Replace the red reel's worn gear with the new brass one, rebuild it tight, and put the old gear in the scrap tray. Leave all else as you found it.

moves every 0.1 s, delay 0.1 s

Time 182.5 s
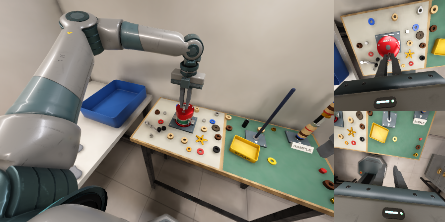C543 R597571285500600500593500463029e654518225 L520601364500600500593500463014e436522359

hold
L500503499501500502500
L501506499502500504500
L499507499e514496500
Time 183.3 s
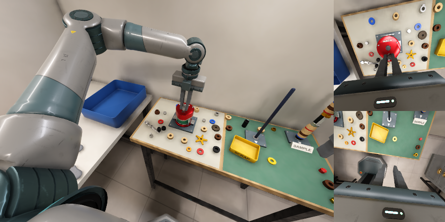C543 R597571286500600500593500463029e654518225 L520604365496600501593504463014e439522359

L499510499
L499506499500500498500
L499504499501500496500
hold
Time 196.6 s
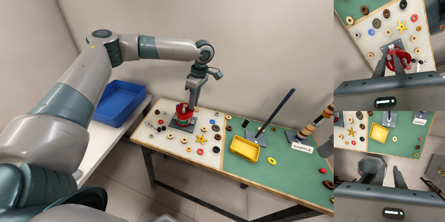C543 R597571285500600500593500463029e654518225 L532607372500600500448500414026e448534362

L499499499500427500500
L499499499500427500500e503491498
L499499499500427500500
L499499499500427500500
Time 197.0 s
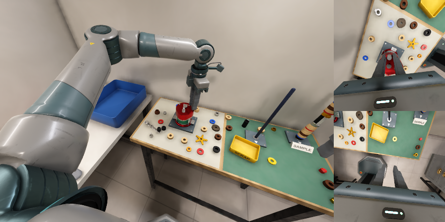C543 R597571285500600500593500463029e654518225 L532607372500600500530500405026e448531361

L499499499500428500500e505491498
L499499499500428500500
L500499500500427500500e504488497
L500499499500427499500
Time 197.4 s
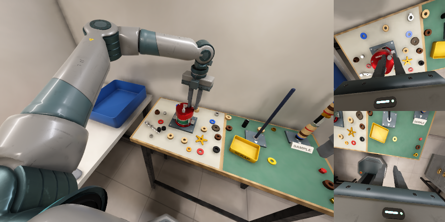C543 R597571285500600500593500463029e654518225 L532607372500600500591500458026e449527361

L499499500500427500500
L499499499500427500500e504488496
L498499500500427500500
L499499499501426500500
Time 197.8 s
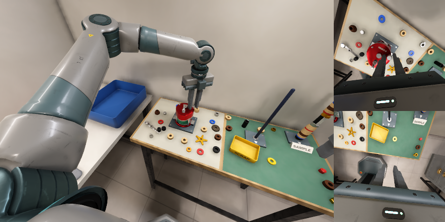C543 R597571285500600500593500463029e654518225 L532608372500600500591500541026e450524360

L499499499500427500500e506486495
L499499499500444499500
L499499500500469499474
L499499499500507500500
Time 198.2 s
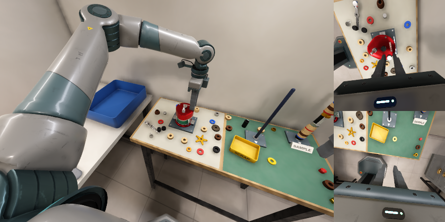C543 R597571285500600500593500463029e654518225 L532607372500600500533500594026e451518358

L499499499500540500500
L499499499500562500500e498515505
L499499499500571500500
L499499499500573500500e499513504
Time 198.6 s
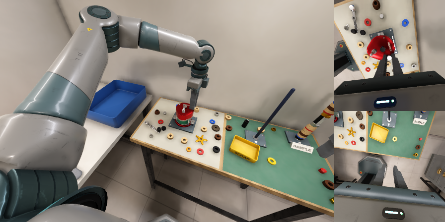C543 R597571285500600500593500463029e654518225 L532607372500600500557500582018e450520358

L499499500500574500500
L499499500500574500500
L499499500500574500500e498514504
L499499500500574500500
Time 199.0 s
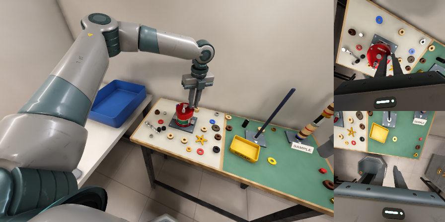C543 R597571285500600500593500463029e654518225 L532607372500600500599500512018e449525360

L499499500500574500500
L499499500500574500500e499512503
L499499499500574500500
L499499499500574500500
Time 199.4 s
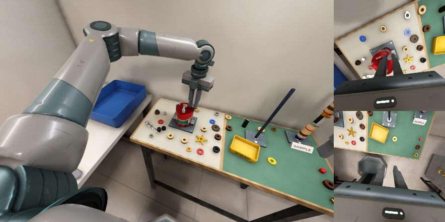C543 R597571285500600500593500463029e654518225 L532607372500600500574500433018e448529361

L499499499500574500500e499510502
L499499499500574500500
L499499499500574500500
L499499499500574500500e501510502
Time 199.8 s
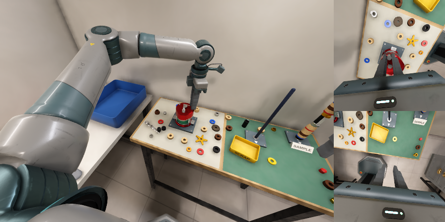C543 R597571285500600500593500463029e654518225 L532607372500600500498500400018e448532362

L499499499500574500500
L499499499500574500500
L499499499500574500500e502510502
L499499499500574500500
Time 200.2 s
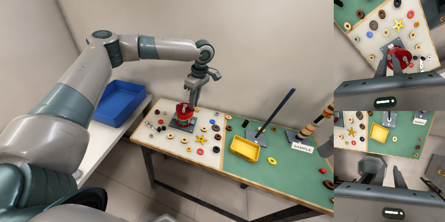C543 R597571285500600500593500463029e654518225 L532607372500600500423500436018e448535362

L499499499500574500500e502506501
L499499499500574500500
L499499499500574500500
L499499499500573500500e502506501
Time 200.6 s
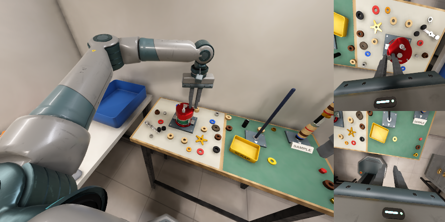C543 R597571285500600500593500463029e654518225 L532607372500600500401500517018e447538363

L499499499500559500500
L499499499500536500510
L499499499500500500508
L499499499500466500500
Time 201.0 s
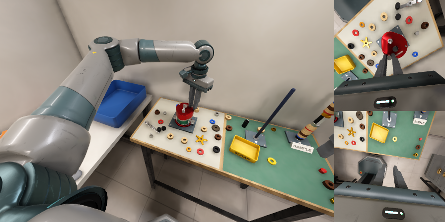C543 R597571285500600500593500463029e654518225 L532607372500600500436500577018e447539363

L499499499500441500500e502495499
L499499499500430500500
L499499499500427500500
L499499500500426500500e502493499
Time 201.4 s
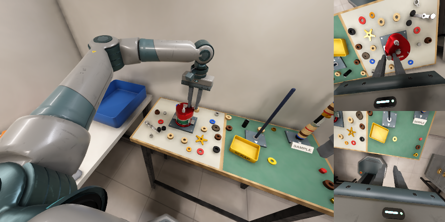C543 R597571285500600500593500463029e654518225 L532607372500600500407500536026e447538363

L499499500500426500500
L499499500500426500500
L499500499500426500500e503494499
L499499499500426500500
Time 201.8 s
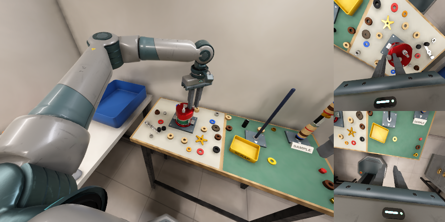C543 R597571285500600500593500463029e654518225 L532607372500600500412500453026e448536362

L499499499500426500500e503490498
L499499499500426500500
L499499499500426500500
L499499499500426500500e503492498
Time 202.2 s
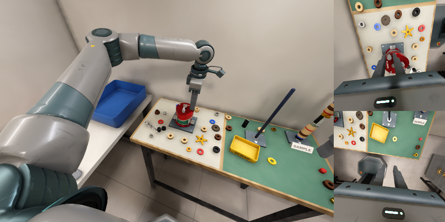C543 R597571285500600500593500463029e654518225 L532608372500600500478500403026e448533362

L499499500500427500500
L499499500500427500500
L500499499500426499500e503491498
L500499499500426499500
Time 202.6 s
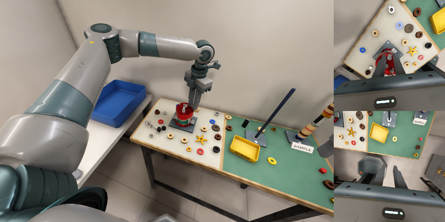C543 R597571285500600500593500463029e654518225 L532607372500600500559500419026e448530361

L499499499500426500500e504487497
L499499499500426500500
L499498499500426500500
L499499499500426500500e504488496
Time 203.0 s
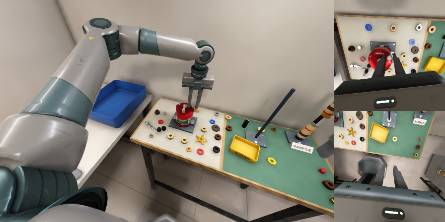C543 R597571285500600500593500463029e654518225 L532608372500600500600500491026e449526360

L499499499500426499500
L499499500500426500500
L499499499500426500500e505488496
L499499500500437500500
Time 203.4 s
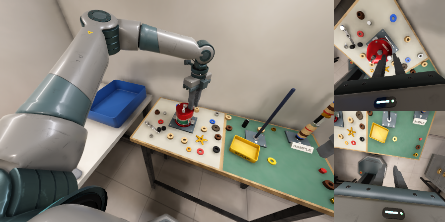C543 R597571285500600500593500463029e654518225 L532607372500600500572500570026e450522359

L499499499501460500500
hold
L499499499500495499500
hold
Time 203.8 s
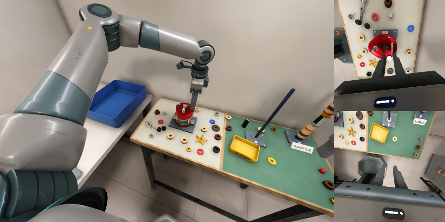C543 R597571285500600500593500463029e654518225 L532608372499600500524500597026e451518358

hold
L499499499500524500474
L500499499500548500500e501510503
L499499499500567500500
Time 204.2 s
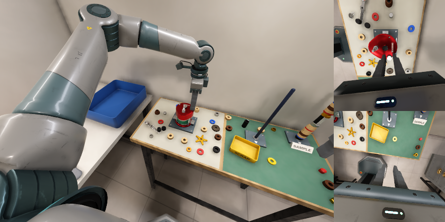C543 R597571285500600500593500463029e654518225 L532608372500600500527500596018e450519358

L499499499500572500500
L499499499500573500500e499515505
L499499499500574500500
L499499499500574500500
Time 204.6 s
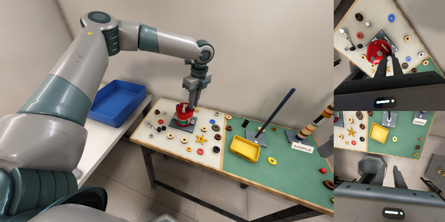C543 R597571285500600500593500463029e654518225 L532607372500600500587500548018e449523359

L499499499500574500500e501514504
L499499499500574500500
L499499499500574500500e501509502
L499499499500574500500
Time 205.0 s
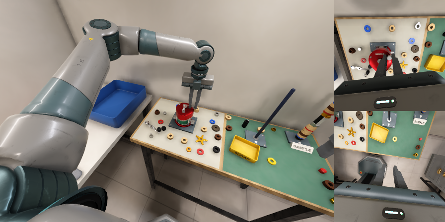C543 R597571285500600500593500463029e654518225 L532608372500600500594500466018e449528361

L499499499500574500500
L499499499500574500500e501512503
L499499499500574500500
L499499499500574500500
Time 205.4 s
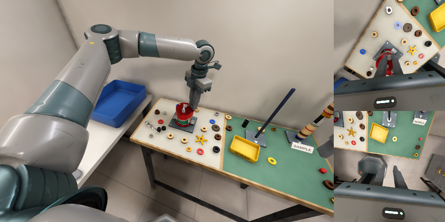C543 R597571285500600500593500463029e654518225 L532607372500600500535500406018e448531361

L498499499500574500500e502510502
L498499499500574500500
L498499500500574500500e501507501
L498499500500574500500
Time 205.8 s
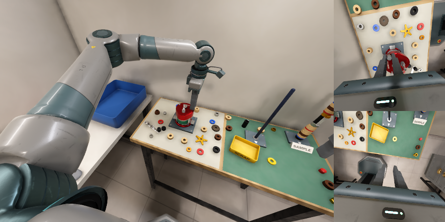C543 R597571285500600500593500463029e654518225 L532608372500600500452500412018e448534362

L499499500500574500500
L499499500500573500500e500507501
L499499500500573500500
L499499500500574500500
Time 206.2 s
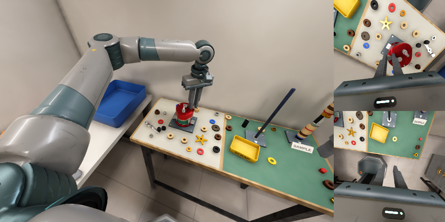C543 R597571285500600500593500463029e654518225 L532607372500600500402500478018e448537363

L499499500500574500500e501507501
L499499500500574500500
L499499500500574500500
L499499500500573500500e501507501
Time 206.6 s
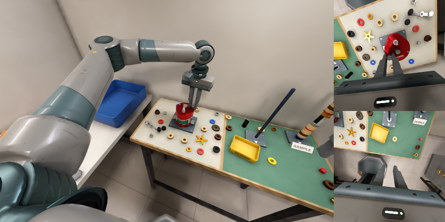C543 R597571285500600500593500463029e654518225 L532608372500600500419500559018e448539363

L499499500500557499500
L499499500500533499510
L499499500500496500508
L499499499500463500500e503498500
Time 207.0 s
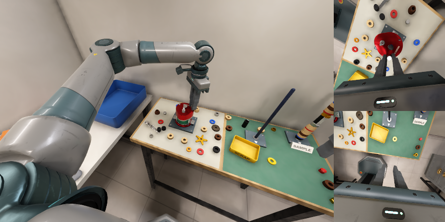C543 R597571285500600500593500463029e654518225 L532608372500600500476500597028e447541363

L500499499500440500500
L500499499500430500500e502493499
L499499499500427500500
L499499499500426500500
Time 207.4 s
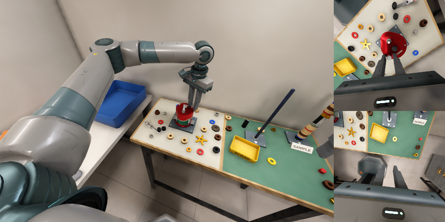C543 R597572285500600500593500463029e654519225 L532608372500600500430500571026e448540363

L499499499501426500500e501494499
L499499499501426500500
L499499499500426500500e503493499
L499499499500426499500
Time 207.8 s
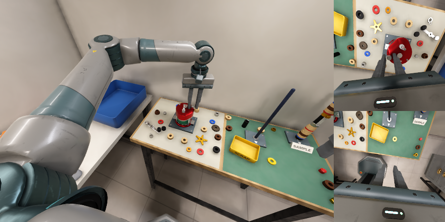C543 R597571285500600500593500463029e654518225 L532608372500600500400500494026e448538363

L499499499500426500500e501491498
L499499499500426500500
L500499500500426500500
L499499500500426500500e504494499
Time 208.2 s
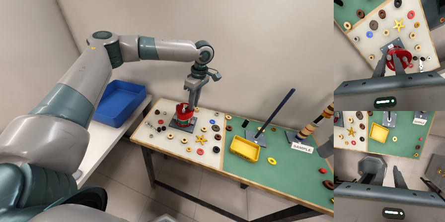C543 R597571285500600500593500463029e654518225 L532608372500600500439500421026e448535362

L499499499500430500500
L499499499500450500500
L499499499500477500474
L499499499500515500500e501501500
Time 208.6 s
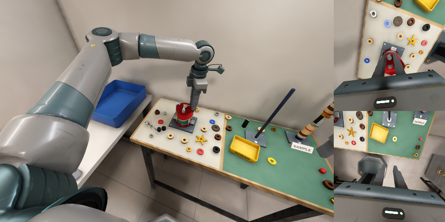C543 R597571285500600500593500463029e654518225 L532608372500600500514500401026e448533362

L499499499500545500500
L499499499500565500500e500506501
L499499499500572500500
L499499499500573500500
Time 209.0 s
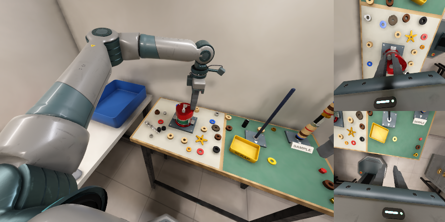C543 R597571285500600500593500463029e654518225 L532608372500600500480500402018e448533362

L499499499500574500500e501510502
L499499499500574500500
L499499499500574500500e501506501
L499499499500574500500
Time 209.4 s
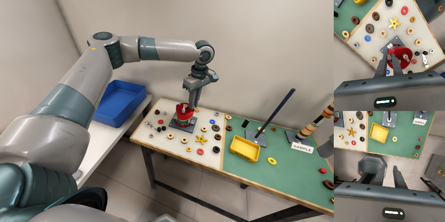C543 R597571285500600500593500463029e654518225 L532608372500600500413500450018e448536362

L499499499500574500500
L499499499500574500500e500507501
L499499499500574500500
L499499499500574500500
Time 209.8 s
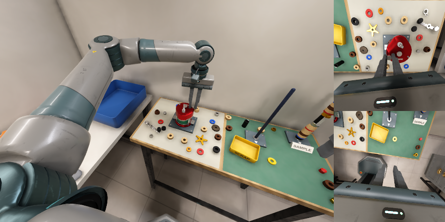C543 R597571285500600500593500463029e654518225 L532608372500600501406500533018e448539363

L499499500500574500500e501507501
L499499500500566500500
L499499500500544500500
hold
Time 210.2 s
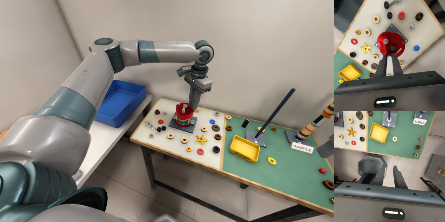C543 R597571285500600500593500463029e654518225 L532608372500600500461500592018e447540363

hold
hold
hold
L499499499500500500510
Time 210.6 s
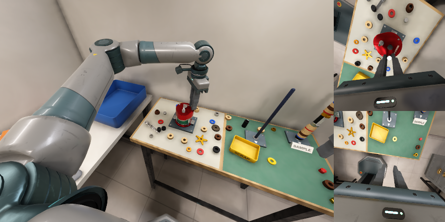C543 R597571285500600500593500463029e654518225 L532608372500600500478500598018e447541363

hold
hold
hold
L499496499
L499487499500499500500
